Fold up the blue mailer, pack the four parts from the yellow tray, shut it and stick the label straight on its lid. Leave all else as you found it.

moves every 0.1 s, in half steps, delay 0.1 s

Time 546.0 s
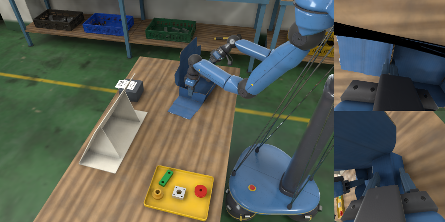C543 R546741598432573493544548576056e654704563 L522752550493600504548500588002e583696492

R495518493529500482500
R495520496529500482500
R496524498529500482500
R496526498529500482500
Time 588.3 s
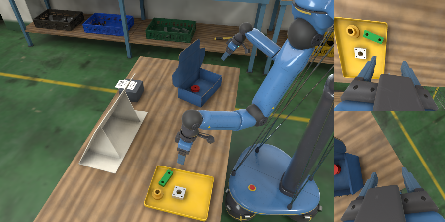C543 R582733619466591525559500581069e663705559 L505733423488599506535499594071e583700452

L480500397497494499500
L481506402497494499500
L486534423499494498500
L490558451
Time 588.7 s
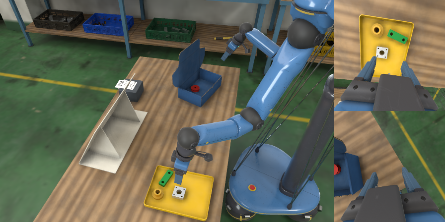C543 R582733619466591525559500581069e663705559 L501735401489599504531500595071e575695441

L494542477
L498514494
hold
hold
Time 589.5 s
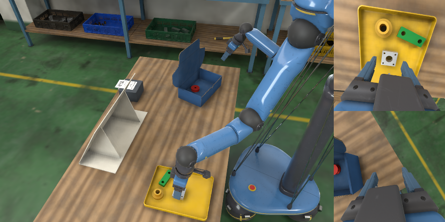C543 R582733619466591525559500581069e663705559 L501752396490599504533500595071e573693438

L500530500500500500500
L501508502
hold
L500500500500500500460
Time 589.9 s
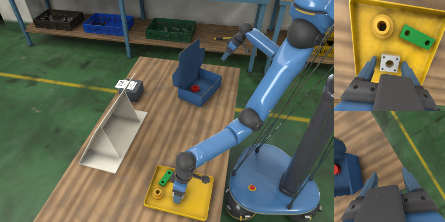C543 R582733619466591525559500581069e663705559 L500758396490599504533500594071e573693438

L500500500500500500460
L500500500500500500460
hold
hold
L500498500500500500460
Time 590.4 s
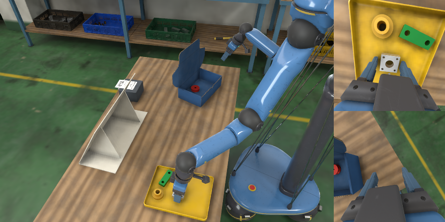C543 R582733618466591525559500581069e663705559 L500759396490599504533500594056e573693438

L500498500500500500490
L500498500500500500490
L500492500500500500490
L500454500
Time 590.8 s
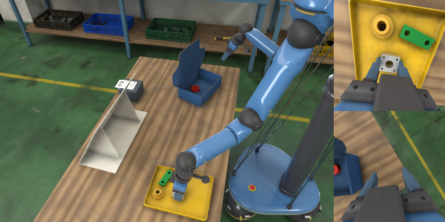C543 R582733619466591525559500581069e663705559 L500758396490599504533500594047e573693438

L500412500
L501392502
L502396511
L508422543500502500500
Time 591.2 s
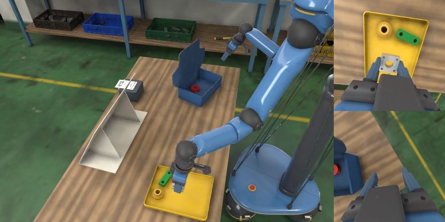C543 R582733619466591525559500581069e663705559 L500740396489599503533500595047e573693438

L516454576500504500500
L521480597500506500500
L521494605503506501500
L522500606503506501500
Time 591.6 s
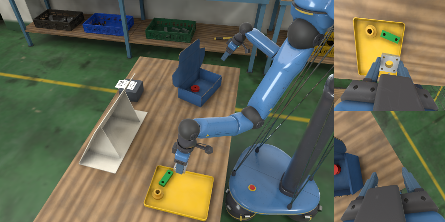C543 R582733618466591525559500581069e663705559 L503731413489599503536501593047e577697445

L522502606501506502500
L525502607501506502500
L524502605503506501500
L522502606503506501500
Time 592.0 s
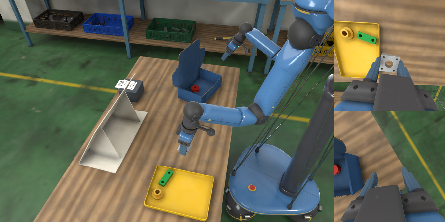C543 R582733619466591525559500581069e663705559 L508731436488599504540501592047e585701455

L522502606
L522502606500504500500
L522502606501506502500
L522500606501506502500
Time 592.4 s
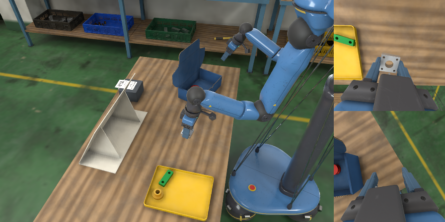C543 R582733619466591525559500581069e663705559 L512732460487599504543501590047e593704462

L524500605503506501500
L525500604503506501500
L527502603503506501500
L530502603502506499500
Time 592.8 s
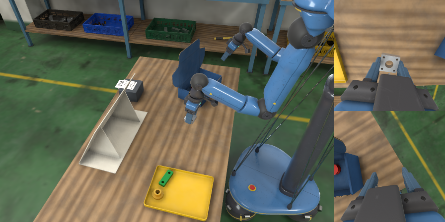C543 R582733619466591525559500581069e663705559 L517732483487599505547501588047e597704466

L532500604501506497500
L534500603499506498500
L534502603502506499500
L534502603502506499500
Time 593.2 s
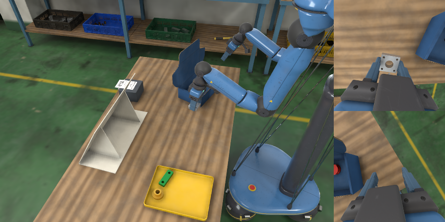C543 R582733619466591525559500581069e663705559 L524732505488599505551502586047e598704469

L536500602
L536500602501504497500
L534500603501506497500
L534500603502506499500
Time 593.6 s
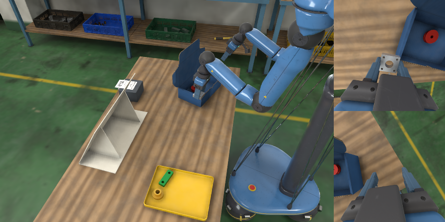C543 R582733619466591525559500581069e663705559 L532733528489599505553501585047e596703475

L534500603502506499500
L536500602501506497500
L534500603501506497500
L534500603502506499500
